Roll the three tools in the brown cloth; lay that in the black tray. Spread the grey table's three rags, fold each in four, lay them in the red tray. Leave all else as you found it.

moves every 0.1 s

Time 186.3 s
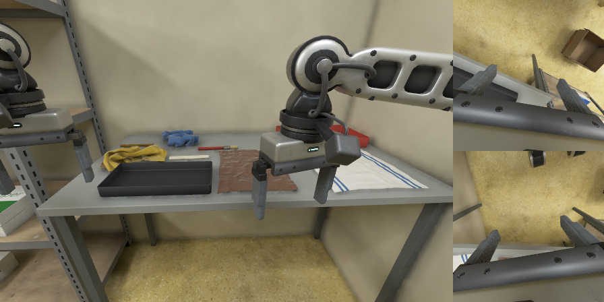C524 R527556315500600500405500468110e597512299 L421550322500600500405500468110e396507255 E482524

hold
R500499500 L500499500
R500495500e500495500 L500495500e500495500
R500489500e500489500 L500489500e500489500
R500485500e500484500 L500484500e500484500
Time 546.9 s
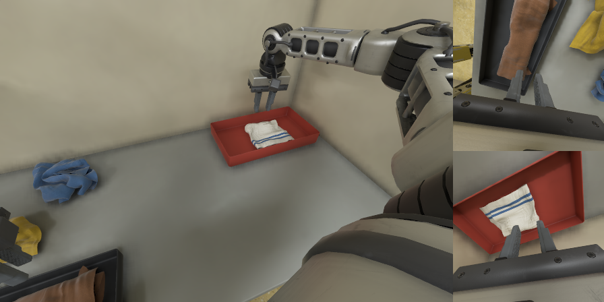C543 R529586392495599513402498481031e577526329 L413594274500600500454500589021e382547210 E465543

E531500
E565500
E596500
E614500
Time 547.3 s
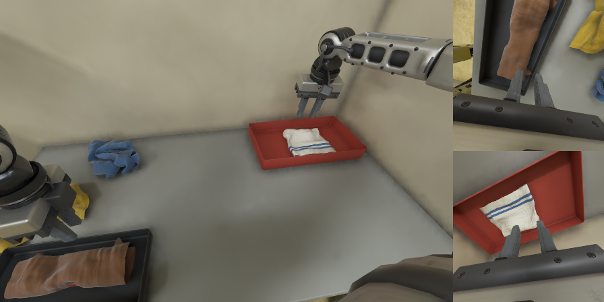C543 R572586379499599514400498508031e602526305 L429594296500600500480500598021e381547243 E480543

E613500
E593500
E559500
hold
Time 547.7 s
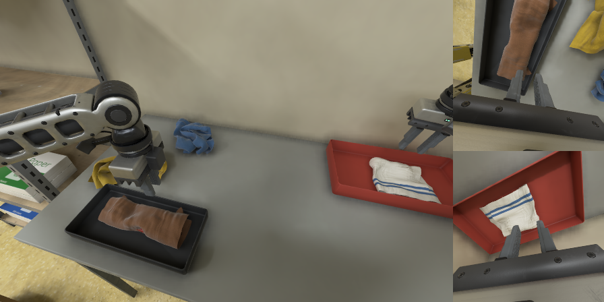C543 R622586342504599513410498544031e623526263 L459594317500600500517500599021e395547285 E502543

hold
hold
hold
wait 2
R495499498501503502500 L498500504500498500503
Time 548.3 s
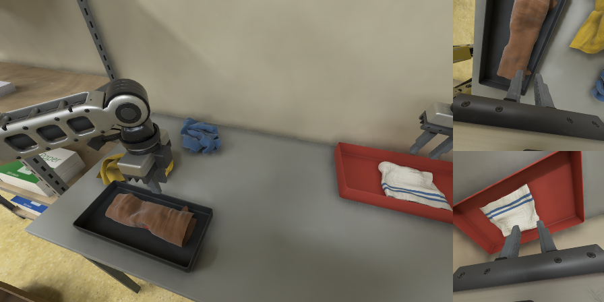C543 R625586339504599513411498546031e623526260 L460594318500600500519500598021e396547287 E503543

R490498497501507504500 L496500509500495500506
R486497495501511505500 L495500513500493500500
R484496495501512505503 L495501514500492500504
R482496494501513506500 L494501516500492500500
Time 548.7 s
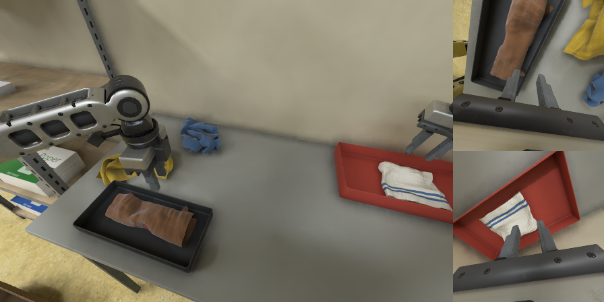C543 R619585337500599514419492558034e624526257 L459594323500600500510500599031e396547288 E503543

R481496493501514507500 L494501517500491500504
R480496492501515507500 L494501518500490500500
R479495493501515508500e503497491 L493501518501490500503
R479495493500515508500 L493500517501490500500
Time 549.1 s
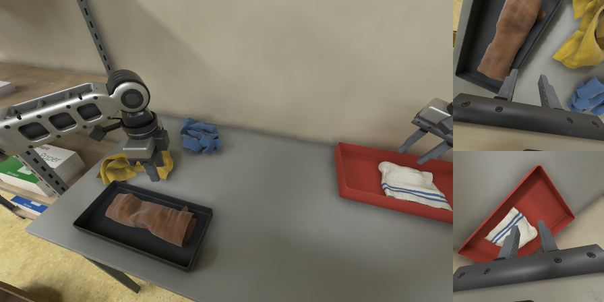C543 R611583334493598517434483573034e626526254 L456595331500600500496500600038e397547289 E503543

R479495493500515508500 L493501517500491500500
R479496493500514508500 L494501516500491500500
R479497493500513508500 L495501515500491500503
R479497493500513509500 L495502514500492500500
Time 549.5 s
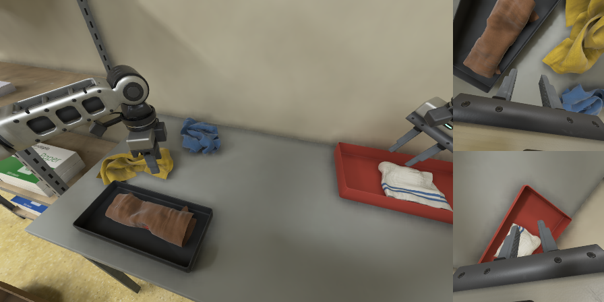C543 R602581331486597519453476585034e627526251 L453595337500600500482500598041e399547290 E503543

R479498493500513509500 L495504513500492500500
R478498493500513510500 L496506512501492500500
R477497493500513511500 L496508512501492500503
R476497493500512511500 L496509512500492500500
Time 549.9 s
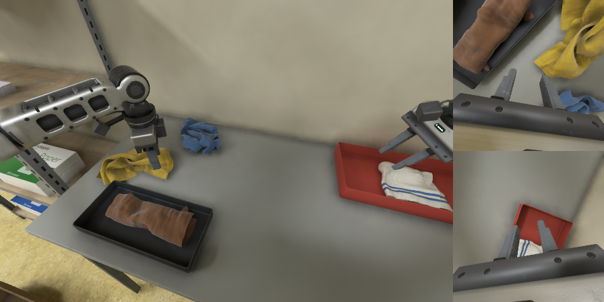C543 R593580328476594523475471592034e628527247 L451597343500600500471500596044e401548291 E503543

R476498494499512511500 L496510512500493500500
R476499494499511511500 L496510512500493500500
R477498494499511511500 L496510511500493500500
R480498494500510510500 L497509510500493500500
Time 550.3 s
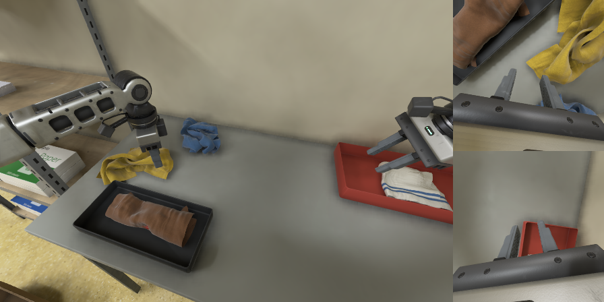C543 R583579325465590527495470595034e629529244 L449602348500600500461500592044e403549292 E503543

R482498495500509509500 L497509508500494500500
R484499495499507508500 L498508507500496500500
R487499496499506507500 L498506506501496500500
hold
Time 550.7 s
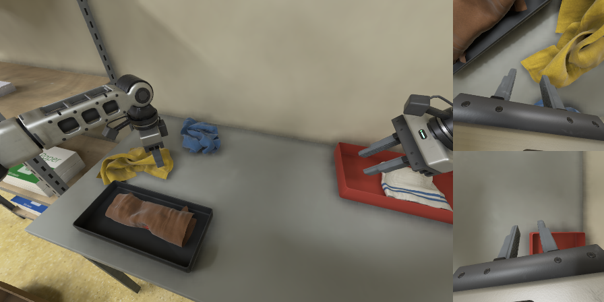C543 R576579323458586530510471595034e629529241 L448605351500600500454500589044e405550293 E503543

hold
R500500500 L500500500
hold
L500502501
L498510503499496500500
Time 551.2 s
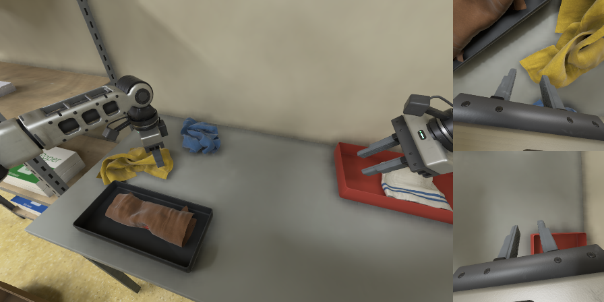C543 R575579323458585531511471595034e629530241 L448605351500600500453500588044e405551293 E503543

L496520505499493500497
L496526506500492500500
L497527506501493500500
L498523504501495501500e504505500
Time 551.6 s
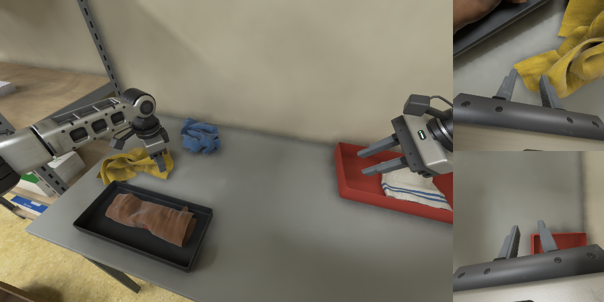C543 R575579323458585531511471595034e629530241 L447615354500600500444500583041e407555293 E503543

L499518501
L500513500500500500500
L500513500
L500510500
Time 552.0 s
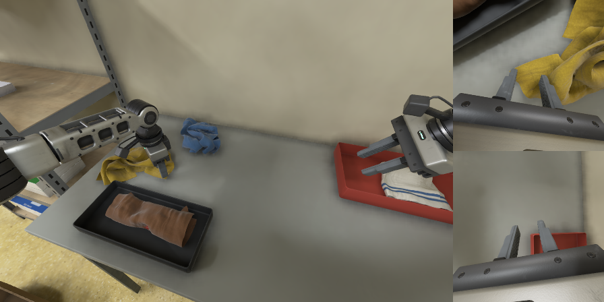C543 R575579323458585531511471595034e629530241 L447622354500600500443500582041e409556294 E503543

L500508500
hold
hold
hold
L499502500500500500497
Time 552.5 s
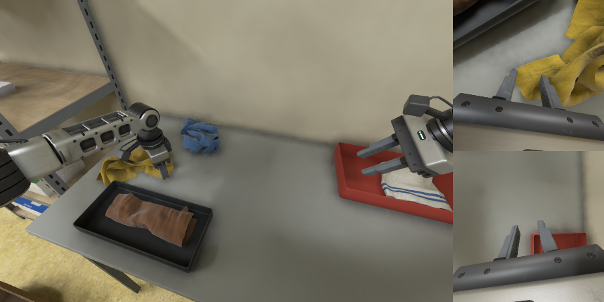C543 R575579323458585531511471595034e629530241 L447623354500600500443500582041e409557294 E503543

L499502500500500500492
hold
L500502499499500500496
hold
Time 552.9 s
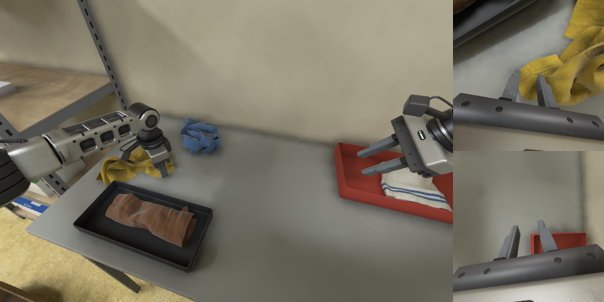C543 R575579323458585531511471595034e629530241 L446623354500600501443499582029e409557294 E503543

L500502499499500500494
hold
L500502499499500500495
hold
